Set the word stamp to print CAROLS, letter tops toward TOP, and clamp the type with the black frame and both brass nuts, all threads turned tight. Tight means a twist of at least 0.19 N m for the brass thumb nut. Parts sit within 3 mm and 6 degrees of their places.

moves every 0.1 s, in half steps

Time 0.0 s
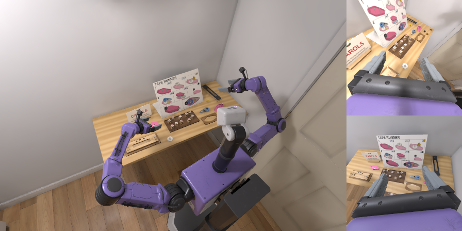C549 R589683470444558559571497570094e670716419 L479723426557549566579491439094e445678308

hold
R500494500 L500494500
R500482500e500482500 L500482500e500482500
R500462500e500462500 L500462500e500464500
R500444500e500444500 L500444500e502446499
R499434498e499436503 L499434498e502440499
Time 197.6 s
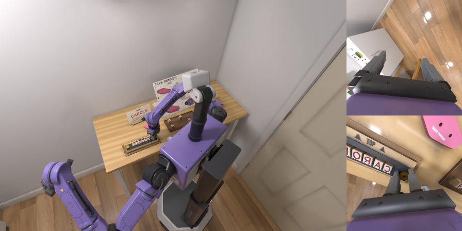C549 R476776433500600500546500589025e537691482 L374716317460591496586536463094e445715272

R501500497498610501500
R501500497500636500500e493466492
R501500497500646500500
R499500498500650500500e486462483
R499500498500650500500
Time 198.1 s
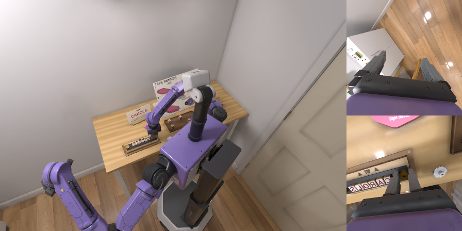C549 R476776433500600500597500524025e535684480 L374716317460591496586536463094e445715272

R499500498500650500500e488458481
R499500498500650500500
R499500498500650500500e486458477
R499500498500650500500
R499500498500650500500e485456471
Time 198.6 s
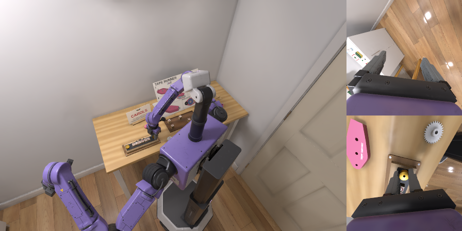C549 R476776433500600500570500429025e532676476 L374716317459591496586536463094e445715272

R499500498500650500500
R499500498500650500500e484452463
R499500498500650500500
R499500498500650500500e482452455
R499500498500648500500
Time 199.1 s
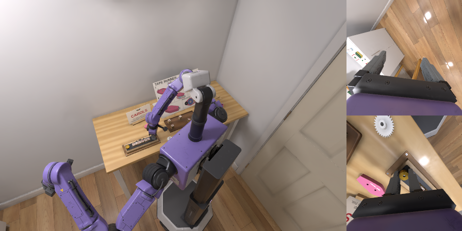C549 R476776433500600500475500403025e528666468 L374716317459591496586536463094e445715272

R499500498500648500500
R499500498500648500500e481452439
R499500498500650500500
R499500498500650500500e481460433
R499500498500650500500
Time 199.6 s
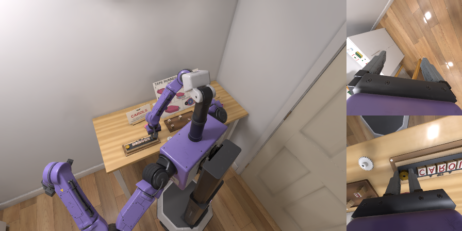C549 R476776433500600499404500471025e524657456 L374716317460591496586536463094e445715272

R499500498502648499500e482466428
R499500498502648499500
R499500498502648499500
R499500498500650500500e484480430
R499500498500624500500
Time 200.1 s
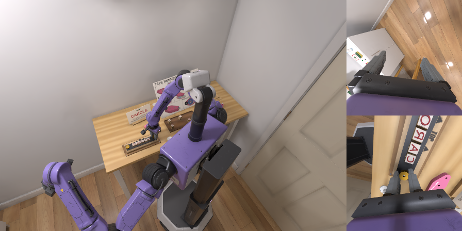C549 R476776433500600500426500567025e521651442 L374716317460591496586536463094e445715272

R499500498500580500500
R499500498500538500500
hold
hold
hold
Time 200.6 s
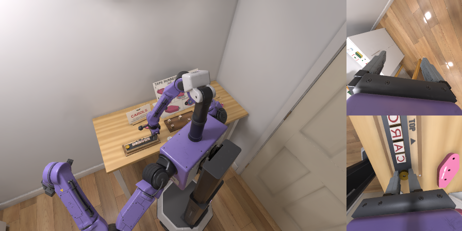C549 R476776433500600500454500589025e520650437 L374716317460591496586536463094e445715272

R499500498500500500510
R499500498500498500507
hold
hold
R501500502500492500500
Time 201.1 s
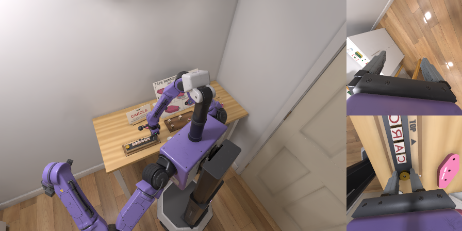C549 R476776433500600500454500589032e520650437 L374716317460591496586536463094e445715272

R500500500500454500500
R500500500500410500500e509510541
R500500500500374500500
R501500502500358500500e516520570
R501500502501354502500
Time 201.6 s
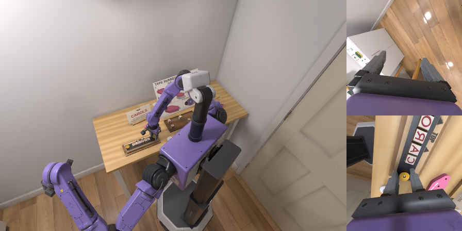C549 R476776433500600500413501549032e521652444 L374716317460591496586536463094e445715272

R500500500501352502500e520530576
R500500500500352500500
R500500500500352500500e522542577
R501500502500352500500
R501500502500352500500e522548569
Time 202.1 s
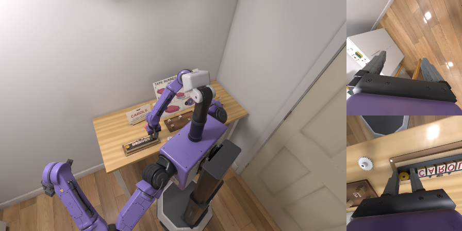C549 R476776433500600500413500451032e525659459 L374716317460591496586536463094e445715272

R501500502500352500500
R500500500500352500500e521552559
R500500500500352500500
R500502500500352500500e519552548
R500500500501352502500
